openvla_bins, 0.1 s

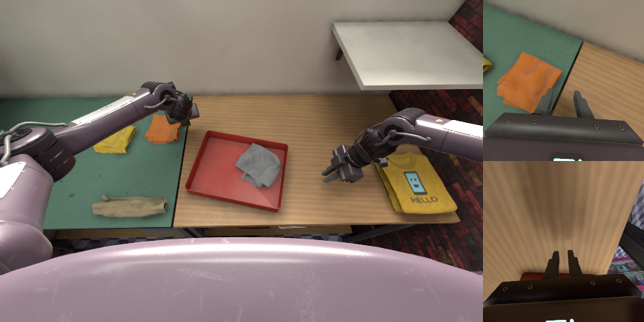R 301 55 685, -31 49 81, 0 85 -52, 16. L -231 -176 793, -20 -7 98, 94 -30 18, 40. Base. Head 0 60. Camera 682, 0 -50 -86

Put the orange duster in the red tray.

128 128 128 128 128 128 38 125 125 131 126 125 121 94 128 128 128 128 128
